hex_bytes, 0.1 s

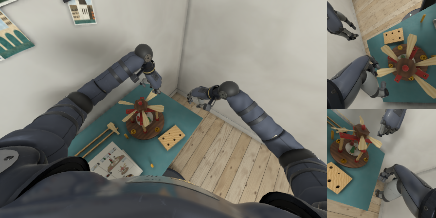R 171 554 380, 3 100 5, -71 -1 70, 30, tips 15 25 124, 24 69 125, 7 70 126, -9 40 65, -21 39 60. L -84 514 448, -44 86 26, -82 -51 27, 25, tips 16 -19 107, 16 -75 107, 6 -43 74, -10 -41 66, -21 -39 59. Base. Camera 817, 0 85 53, 100 0 0

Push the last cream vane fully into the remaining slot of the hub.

800800800800800800B1480080080080080080080080080080080080080080080089F8D384881D83279EBD2800800800800800800800800800800800800800800800800800800
